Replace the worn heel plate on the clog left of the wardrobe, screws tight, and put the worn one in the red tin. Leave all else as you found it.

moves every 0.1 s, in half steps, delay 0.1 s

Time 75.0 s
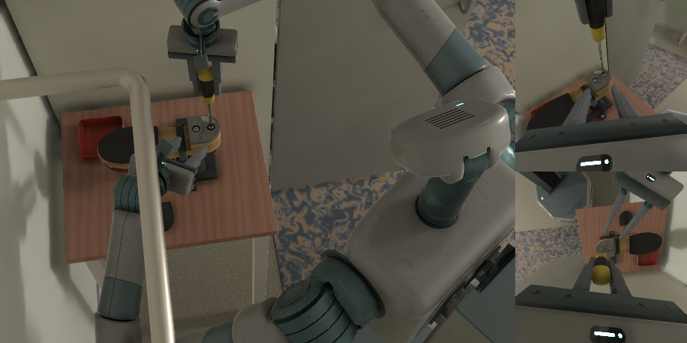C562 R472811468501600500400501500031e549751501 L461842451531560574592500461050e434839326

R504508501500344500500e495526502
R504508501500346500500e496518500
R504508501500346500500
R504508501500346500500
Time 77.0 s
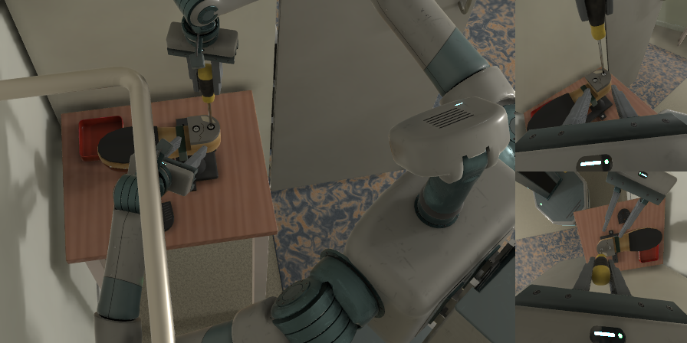C562 R472810468501600500404501529031e549750501 L461842452531560574592500461050e434839326

R503498499500652500500
R504498500500652500500e506474496
R503498499500652500500
R504498500500652500500
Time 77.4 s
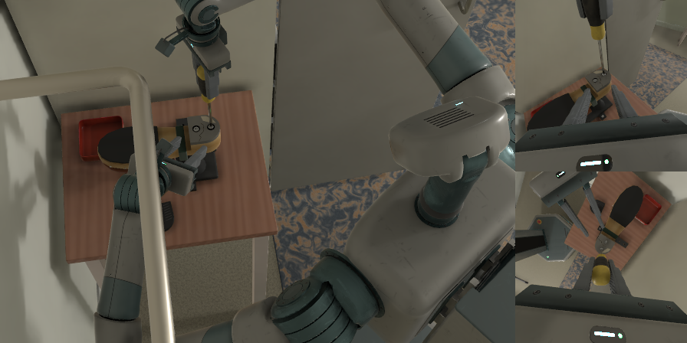C562 R472810468500600499457501590031e550746501 L461842452531560574592500461050e434839326

R502496501500652500500e503472492
R503498499500652500500
R503498499500652500500
R503498499500652500500e502468488
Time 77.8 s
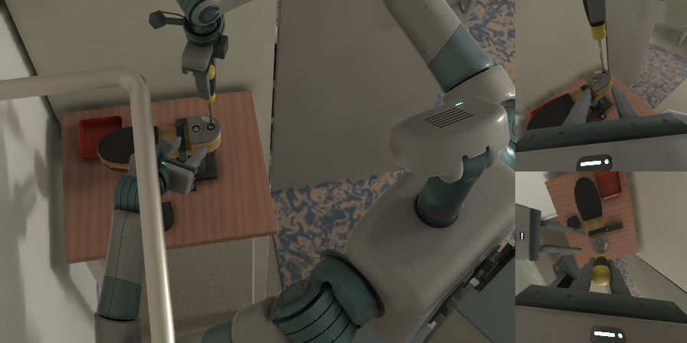C562 R472811468500600499538501593031e551741500 L461842452531560574592500461050e434839326

R504498501499652502500
R504496501500652500500
R504496501500646500500e499466485
R503496499500606500500
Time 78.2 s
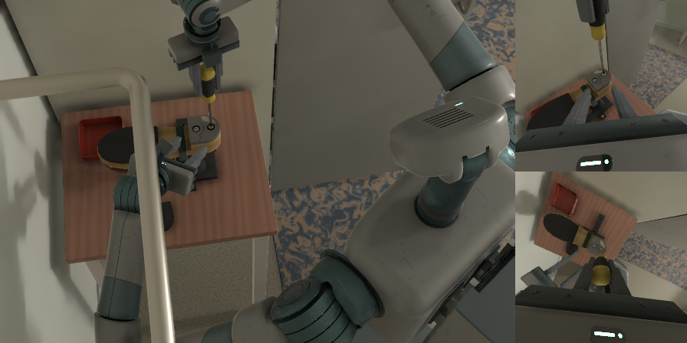C562 R472811468499600500594501535031e552736498 L461842452531560574592500461050e434839326

R503498499500562500500
R503498499
hold
hold
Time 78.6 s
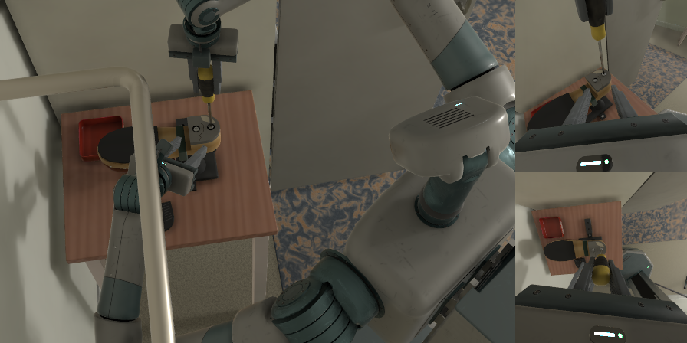C562 R472811468499600500599501489031e552732496 L461842452531560574592500461050e434839326

hold
R504504500
R504510500502492501500
R504512500502454501500
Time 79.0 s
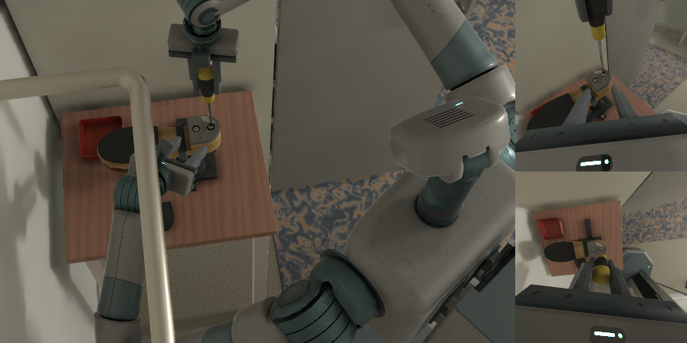C562 R472811468499600500599501488031e552732496 L461842452531560574592500461050e434839326

R504510500500410500500
R504510501500374500500e494542515
R504508501500356500500e493540512
R504508501500350500500e495540513
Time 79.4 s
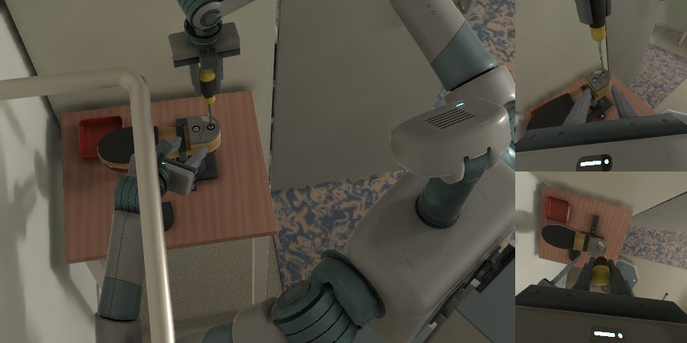C562 R472811468499600500594501534031e552736498 L461842451531560574592500461050e434839326

R504508501500348500500e493544512
R504508501500346500500e490540509
R504508501500346500500
R504508501500346500500
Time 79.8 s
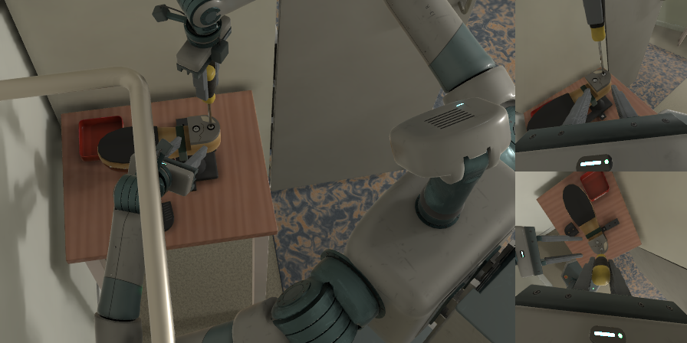C562 R472811468499600499539501592031e551741500 L461842451531560574592500461050e434839326

R504508500500346500500
R504508500500346500500e490534505
R504508500500346500500e490530503
R504508500500346500500e492530504
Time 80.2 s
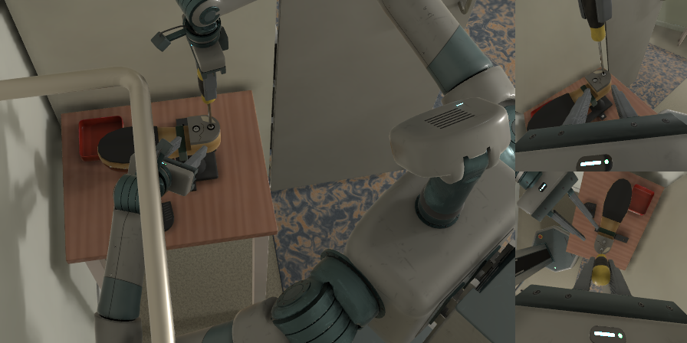C562 R472811468500600499458501591031e550746501 L461842452531560574592500461050e434839326

R504508500500346500500e492532504
R504508501500346500500e492532504
R504508501500346500500e489526500
R504508501500346500500
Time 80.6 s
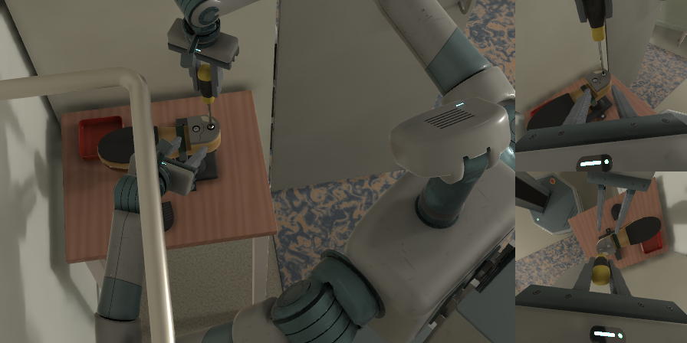C562 R472811468500600500405501530031e550749501 L461842451531560574592500461050e434839326

R504508501500348500500
R504508501500348500500
R504508501500346500500e493524502
R504508501500346500500e494518500
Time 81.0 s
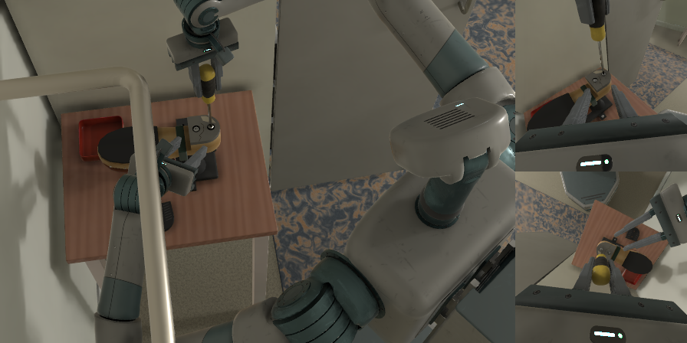C562 R472811468501600500413501451031e549753502 L461842451531560574592500461050e434839326

R504508501500346500500
R504508501500346500500
R504506501500354500500
R504500501500392500500
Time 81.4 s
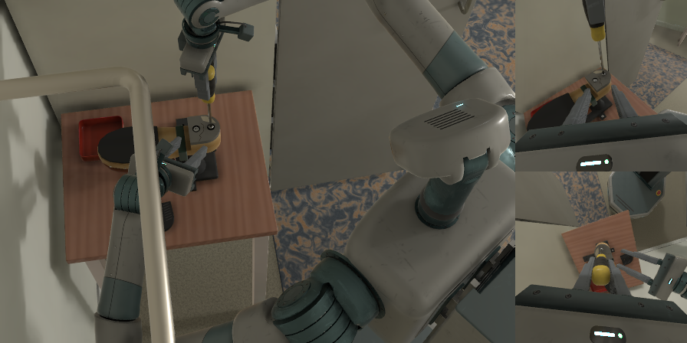C562 R472811468500600501478501402031e548755502 L461842451531560574592500461050e434839326

R504492500500444500500
R504490500500520500500e497488497
R504490500501582498500e498480495
R504492500503624499500e500478496
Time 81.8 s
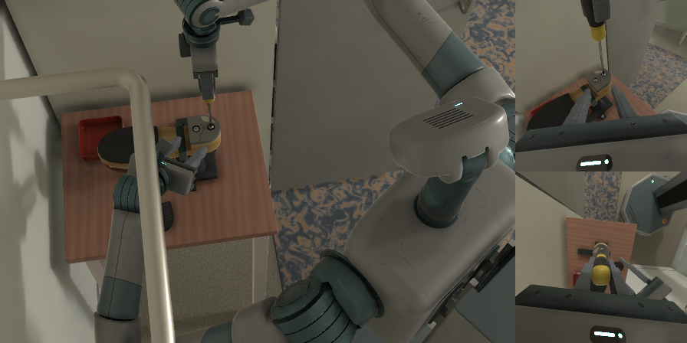C562 R472811468500600501503501400031e548757502 L461842452531560574592500461050e434839326

R504496500501642498500e498482495
R504498500500648500500
R504498500500652500500
R503496499502652501500
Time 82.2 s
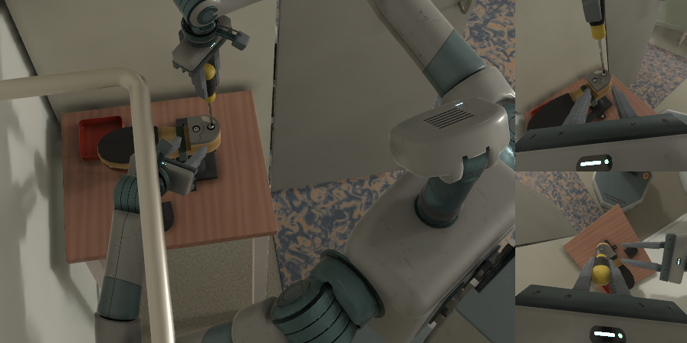C562 R472810468501600500434501425031e548753501 L461842452531560574592500461050e434839326

R503496499502652501500e503482497
R503498499500652500500
R503498499500652500500
R504498500500652500500e505478498
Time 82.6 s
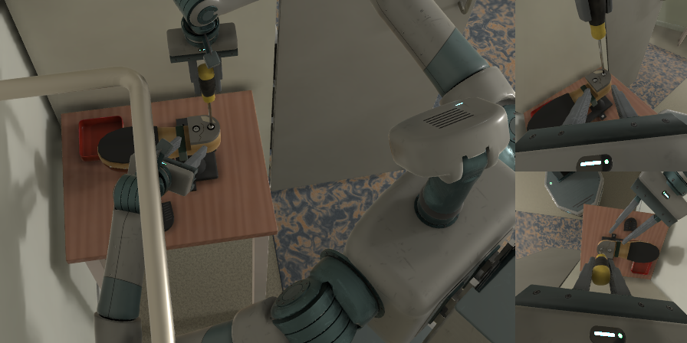C562 R472810468501600500400501498031e549751501 L461842452531560574592500461050e434839326

R504498500500652500500
R504498500500652500500
R503498499500652500500e502476494
R503498499500652500500
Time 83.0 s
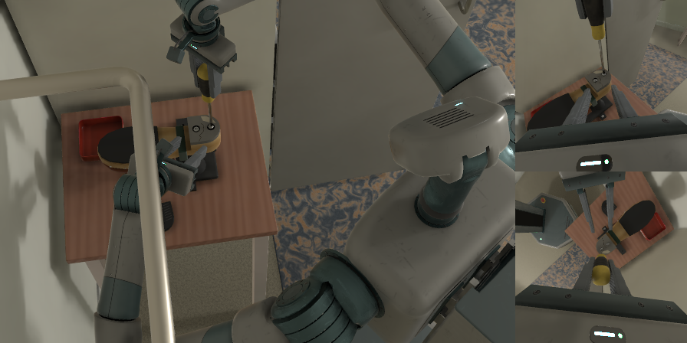C562 R472810468501600499431501573031e550747501 L461842452531560574592500461050e434839326

R502498501500646500500
R502504501500606500500
R504510500500554500500
R504512500500480500500e496510500
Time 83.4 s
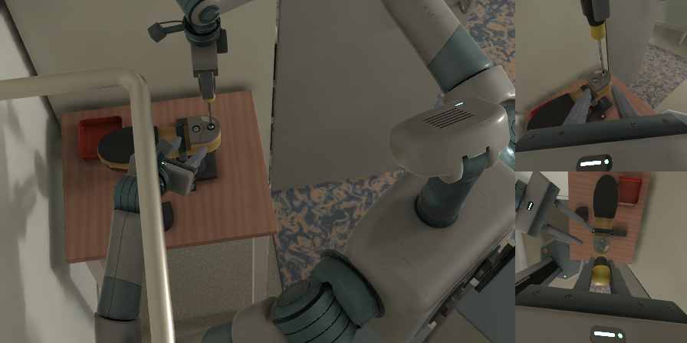C562 R472811468500600499496501600031e551743500 L461842452531560574592500461050e434839326

R504508500500418500500e495518502
R504508500500374500500e492528504
R504508500500354500500e490534505
R504508500500348500500e490536505
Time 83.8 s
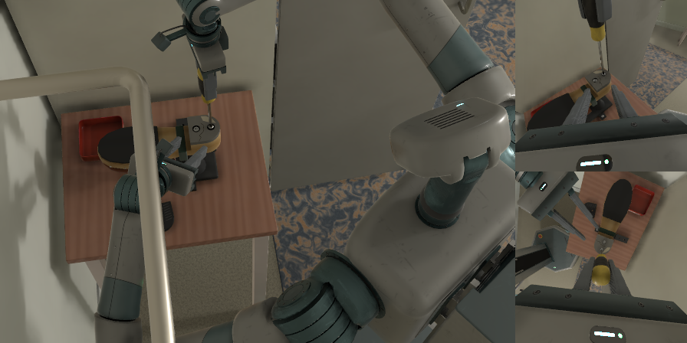C562 R472811468500600499458501591031e551745501 L461842451531560574592500461050e434839326

R504508501500346500500e490530503
R504508501500346500500
R504508501500346500500
R504508501501346498500
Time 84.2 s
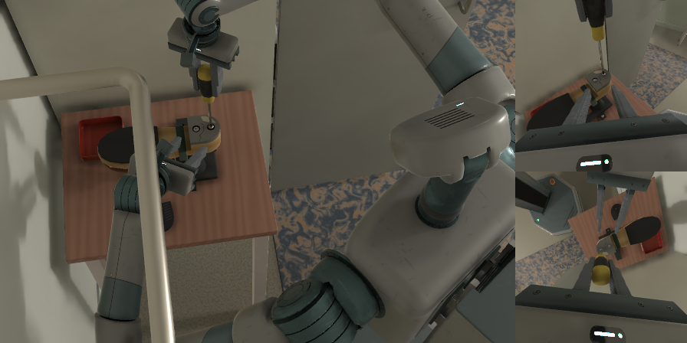C562 R472811468500600499405500531031e550748501 L461842451531560574592500461050e434839326

R504508501500344500500e491526501
R504508501500344500500
R504508501500344500500
R504508501500346500500
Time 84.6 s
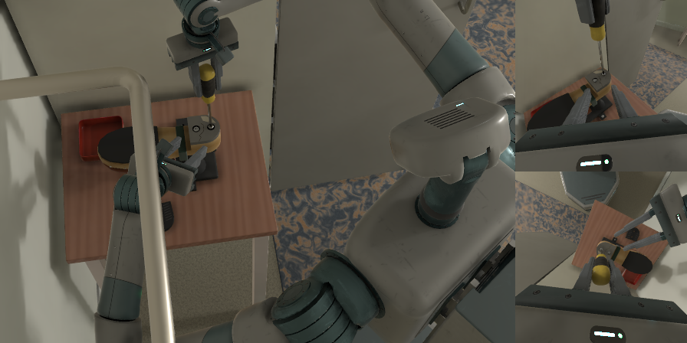C562 R472811468501600500413501450031e549752502 L461842451531560574592500461050e434839326

R504508501500346500500e497524503
R504508501500346500500e494518500
R504508501500352500500
R504508500500390500500
